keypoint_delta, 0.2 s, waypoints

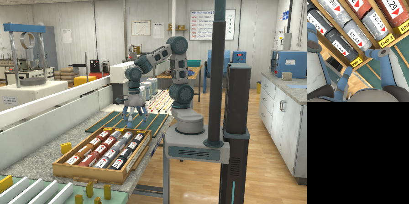R -98 431 1289, 3 100 -6, 17 5 98, 160, tips 0 -126 136, 40 0 159, 0 128 134, -36 0 160. Base. Camera 537, 0 24 97, 100 1 0

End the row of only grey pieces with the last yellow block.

R450496479521501500480499504t500500500i501500499m500500500r504500498 B500500500
